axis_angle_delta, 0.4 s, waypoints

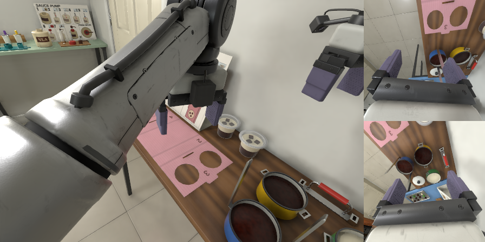R 308 -327 322, 0 0 -100, 0 -100 0, 94. L 374 -63 249, 0 0 -100, 0 -100 0, 94. Base. Camera 134 54 441, 74 -32 -59, -34 -94 8

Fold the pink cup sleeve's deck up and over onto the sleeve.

right position: 0.1 0.1 0.0
left position: 0.1 0.1 0.0
base: 9.7 3.1 -13.1
